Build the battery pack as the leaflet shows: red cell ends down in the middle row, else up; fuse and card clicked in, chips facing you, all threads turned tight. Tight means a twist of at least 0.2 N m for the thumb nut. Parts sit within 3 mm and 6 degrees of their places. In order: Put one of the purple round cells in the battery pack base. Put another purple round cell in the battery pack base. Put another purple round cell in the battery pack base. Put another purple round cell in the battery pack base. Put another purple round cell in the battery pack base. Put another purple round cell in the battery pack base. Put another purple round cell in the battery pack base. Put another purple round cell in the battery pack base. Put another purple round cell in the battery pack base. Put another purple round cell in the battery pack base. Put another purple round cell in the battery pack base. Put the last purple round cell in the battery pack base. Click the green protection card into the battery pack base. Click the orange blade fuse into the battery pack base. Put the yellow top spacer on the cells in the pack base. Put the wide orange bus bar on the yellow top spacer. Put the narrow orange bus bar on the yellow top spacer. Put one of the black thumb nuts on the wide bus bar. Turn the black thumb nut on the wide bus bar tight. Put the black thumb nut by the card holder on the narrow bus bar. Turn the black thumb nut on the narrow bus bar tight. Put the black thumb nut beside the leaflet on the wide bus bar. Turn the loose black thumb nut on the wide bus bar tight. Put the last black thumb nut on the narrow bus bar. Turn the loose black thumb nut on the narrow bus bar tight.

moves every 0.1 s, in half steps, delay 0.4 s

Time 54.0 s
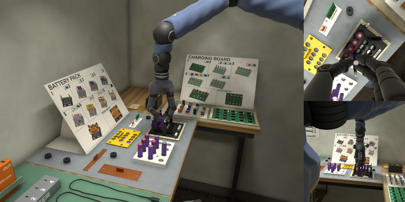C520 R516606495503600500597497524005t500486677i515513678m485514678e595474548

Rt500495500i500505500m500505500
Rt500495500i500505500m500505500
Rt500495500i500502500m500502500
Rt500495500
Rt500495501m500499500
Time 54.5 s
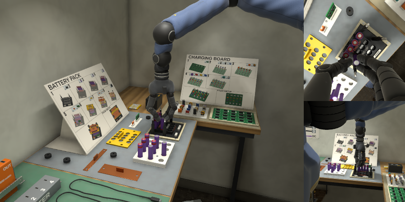C520 R516606495503600500597497524013t500483677i515518678m485518678e595474549

hold
hold
R498490496t500496501
R499476494
R498458483t500497501e501476493
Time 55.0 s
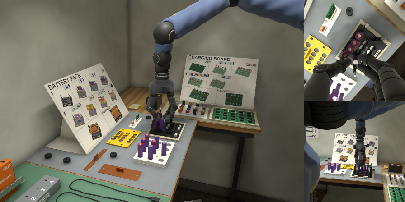C520 R516606495503600500597497524018t500480676i515520678m485520678e595474549

R497444466t500499501
R492448441502502501500t500502500
R487474416
R482498399499502502500e439498464
R482510394499504502500e432502459
R484512398t500501500e434504458
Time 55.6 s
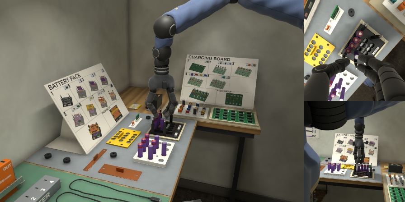C520 R515597490502600500597498524021t500476677i515520678m485520678e594468546

R486510410500502503500
R491506430
R494504451
R496500473
R499498489499502502500
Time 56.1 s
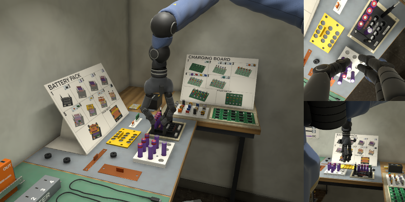C520 R510598465501600501598499521019t500478677i515520678m485520678e576467534

hold
hold
hold
hold
hold
